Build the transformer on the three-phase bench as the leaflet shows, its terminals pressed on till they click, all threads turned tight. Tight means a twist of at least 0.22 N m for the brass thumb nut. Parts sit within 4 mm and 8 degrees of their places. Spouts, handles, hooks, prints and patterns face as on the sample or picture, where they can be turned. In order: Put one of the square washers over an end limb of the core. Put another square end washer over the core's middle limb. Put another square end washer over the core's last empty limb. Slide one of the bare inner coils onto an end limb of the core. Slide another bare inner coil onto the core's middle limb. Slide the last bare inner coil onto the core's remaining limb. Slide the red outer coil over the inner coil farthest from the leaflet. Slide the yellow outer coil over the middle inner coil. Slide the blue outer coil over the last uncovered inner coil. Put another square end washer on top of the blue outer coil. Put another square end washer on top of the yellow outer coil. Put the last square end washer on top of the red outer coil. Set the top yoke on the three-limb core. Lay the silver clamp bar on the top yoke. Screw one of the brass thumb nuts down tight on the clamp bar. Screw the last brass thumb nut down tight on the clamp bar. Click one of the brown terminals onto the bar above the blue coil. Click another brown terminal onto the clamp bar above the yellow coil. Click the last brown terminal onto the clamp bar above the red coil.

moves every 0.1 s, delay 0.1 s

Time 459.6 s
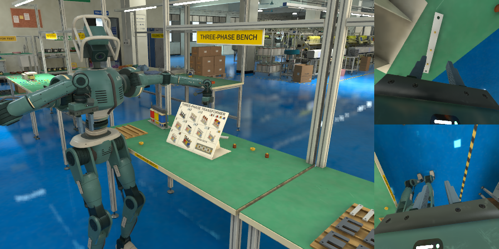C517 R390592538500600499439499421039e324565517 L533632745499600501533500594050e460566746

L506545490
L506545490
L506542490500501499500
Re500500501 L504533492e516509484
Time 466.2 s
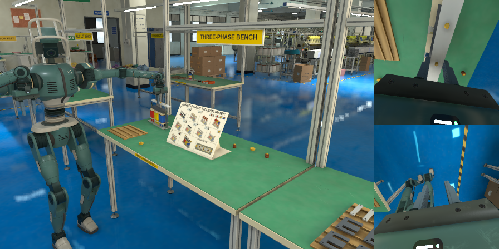C517 R292592607500600499436499424039e225564589 L444625806500600501585500553031e370563813

B492500500
hold
hold
hold
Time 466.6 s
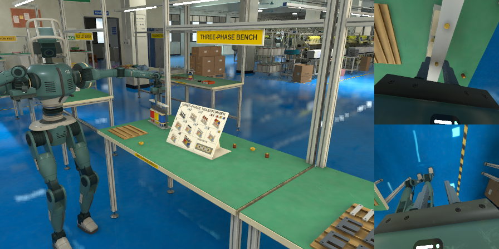C517 R289592610500600499435499424039e221564592 L441625809500600501585500553031e366563815

hold
L497500503
L496503505
L497506504
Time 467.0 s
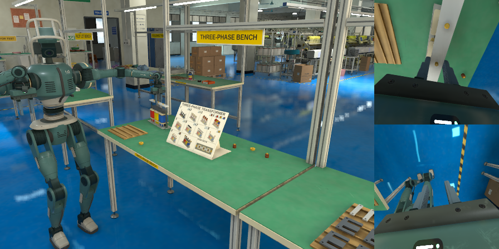C517 R289592610500600499435499424039e221564592 L441625809500600501585500552031e366563815

L498508501
L500512500
L500515500
L500517501
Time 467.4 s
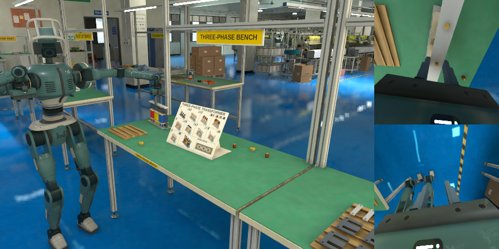C517 R289592610500600499435499424039e221564592 L440628810500600501585500553032e366563816

L500519502
L499519502
L499518502
hold
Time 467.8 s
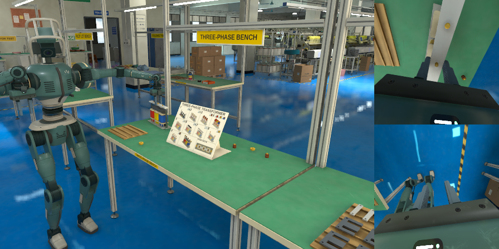C517 R288592610500600499435500424039e221564592 L440629810501600501585499553032e366563816

hold
L500513502
L500508502
L501501502500500501500
L502493502501500499500
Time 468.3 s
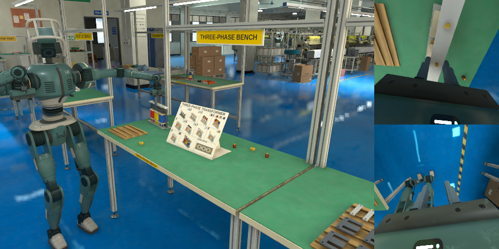C517 R289592610500600499435499424039e221564592 L440629810500600500585500553031e366563816

L502488501
L501486499500500499500
L501491499
hold
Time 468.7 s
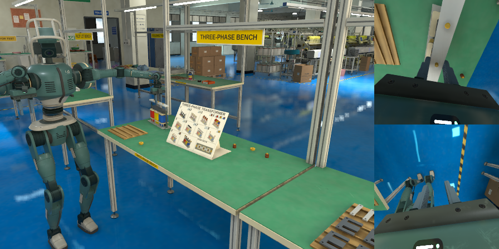C517 R289592610500600499435499424039e221564592 L441625810501600501585498553031e365563816

hold
hold
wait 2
L498501499500500501500
L497503499500500502500
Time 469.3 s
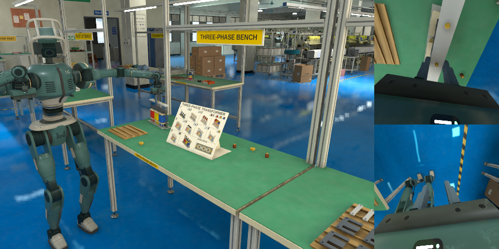C517 R289592610500600499435499424039e221564592 L441625810501600501585498553031e366563816

L498506500
L499509500
L499513500
L499515500
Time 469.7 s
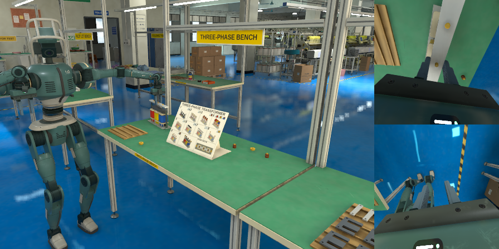C517 R289592610500600499435499424039e221564592 L440628810500600501585500553031e366563816

L499515501
L500517501
L500518502
hold
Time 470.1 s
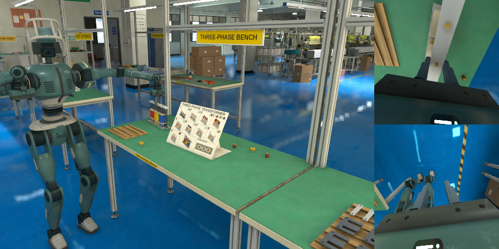C517 R288592609500600499435500424039e221564592 L440629810501600501585499553031e367563815

hold
hold
L500513502
L501508502
L502500502
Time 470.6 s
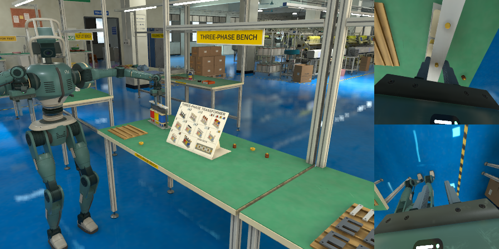C517 R288592610500600499435500424039e221564592 L440630810501600500585499553031e367563815

L503492502501500500500
L502487501500500499500
L500485499
L500491499500500499500
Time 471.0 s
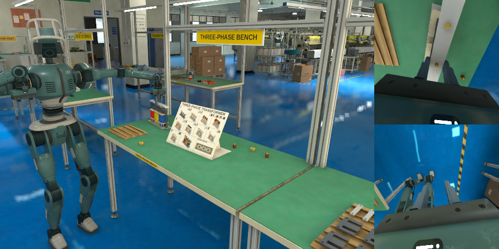C517 R289592610500600499435499424039e221564592 L441627810501600501585499553031e366563815

hold
hold
hold
L497500501500500501500
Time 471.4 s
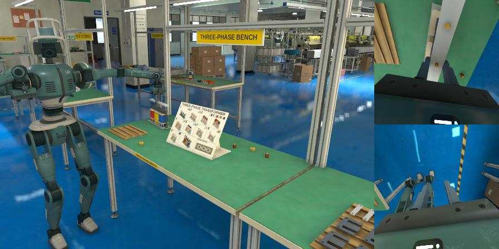C517 R289592610500600499435499424039e221564592 L441625810501600501585499553031e366563816

L495503502500500502500
L496506502
L498509501
L500513500
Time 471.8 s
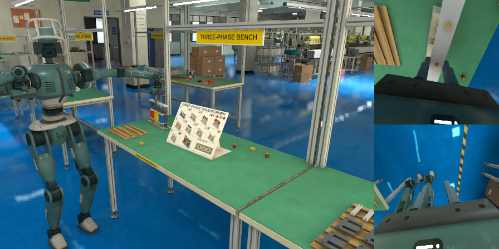C517 R289592610500600499435499424039e221564592 L440627811500600501585500553031e366563816

L500515500
L500513500
L499516501
hold
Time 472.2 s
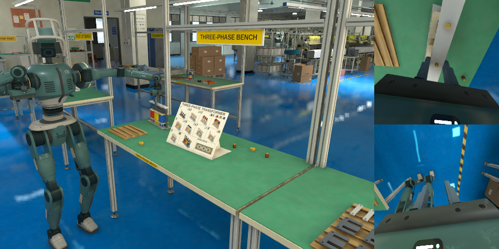C517 R288592610500600499435500424039e221564592 L440630810501600501585499553031e367563815

hold
L500512501
L500508501
L501500501e499503500
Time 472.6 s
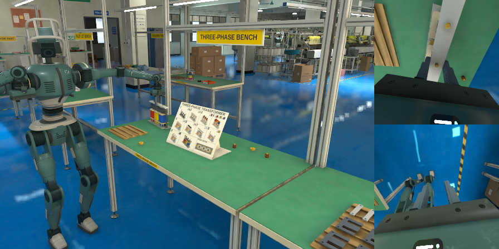C517 R288592610500600499435499424039e221564592 L440630810501600500585499553031e367563815

L502491501500500500500e499503500
L502486501e498501501
L501485500e500499500
hold
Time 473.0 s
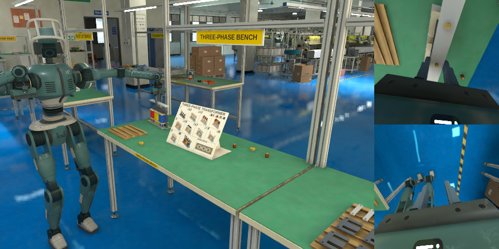C517 R289592610500600499435499424039e221564592 L441626811500600500585500553031e366564816

L501497500
hold
hold
hold
hold
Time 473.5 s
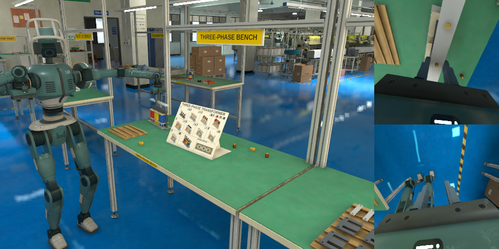C517 R289592610500600499435499424039e221564592 L441625811501600500585499553031e366563816

L499503496
L498507493500500501500
L499509495
L500509498
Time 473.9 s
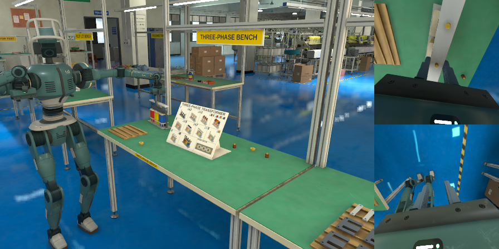C517 R289592610500600499435499424039e221564592 L440628809500600500585500553031e366563816

L500512500
L500515500
L500513500
L500508499
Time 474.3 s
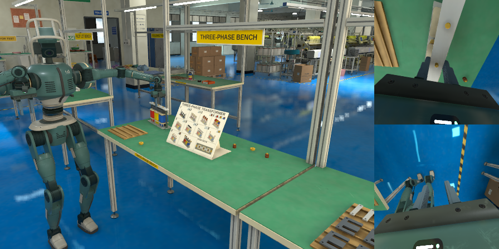C517 R289592610500600499435499424039e221564592 L441633809499600500585500553031e367563815

hold
hold
hold
L500499500
L500500500500500500513
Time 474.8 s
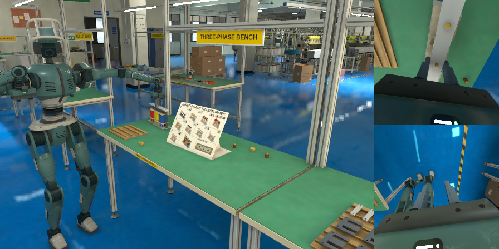C517 R289592610500600499435499424039e221564592 L441635809500600500585500553031e368563814

hold
hold
hold
L500499500
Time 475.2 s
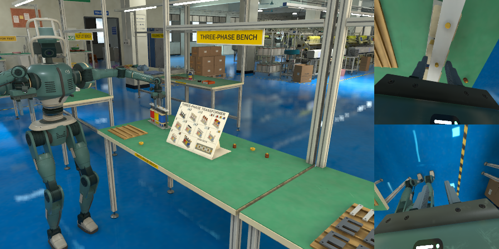C517 R289592610500600499435499424039e221564592 L441635809500600500585500553044e368563814

L499492498
L499484495500499500500
L497480483500496500500
L494481470500494500505
